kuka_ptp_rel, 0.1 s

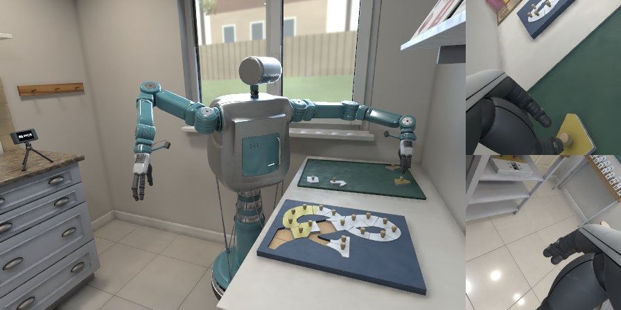R joints 70 147 -90 137 -106 30 -147, 198 -540 122, -5 0 -100, 88 -47 -5, 96, tips 15 -12 123, 21 106 124, 4 106 125. L joints 73 83 -74 64 128 -67 -76, 451 571 70, 0 -1 -100, -71 71 0, 8, tips 15 -31 124, 15 -64 125, 6 -43 74. Torso joints 260. Base. Camera 1211 -623 527, -88 39 -28, 42 91 -4

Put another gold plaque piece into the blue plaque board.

L: PTP_REL {A1 -0.98, A2 -0.18, A3 -0.27, A4 -0.01, A5 0.68, A6 1.00, A7 -0.69}
L: GRIP(8.2)
